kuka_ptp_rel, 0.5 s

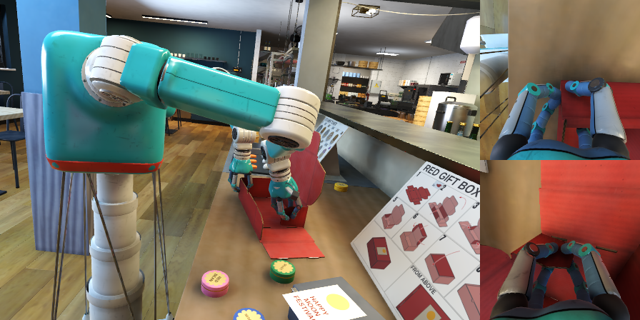R joints 75 40 -92 97 58 -63 -50, 498 -143 804, 33 0 -94, -65 72 -23, 13, tips 0 -13 123, 11 0 122, 0 13 123, -12 0 123. L joints 87 30 -106 96 84 -56 -53, 414 92 789, 2 0 -100, 74 68 2, 13, tips 0 20 119, 6 0 113, 0 -6 114, -13 0 116. Torso joints 446. Base. Camera 87 -877 1180, 30 92 -26, 95 -29 10

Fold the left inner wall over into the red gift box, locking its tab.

R: PTP_REL {A1 0.16, A2 3.62, A3 9.10, A4 4.09, A5 9.54, A6 3.24, A7 4.39}
R: GRIP(14.1)
R: SET_thumb({thumb_x 0.0, thumb_y -1.0, thumb_z -0.5})
R: SET_index({index_x 2.6, index_y 0.0, index_z 0.4})
R: SET_middle({middle_x 0.0, middle_y 1.2, middle_z -0.1})
R: SET_ring({ring_x -1.4, ring_y 0.0, ring_z -0.2})
L: PTP_REL {A1 -0.29, A2 0.32, A3 -0.18, A4 0.18, A5 -0.20, A6 0.21, A7 -0.38}
L: GRIP(0.5)
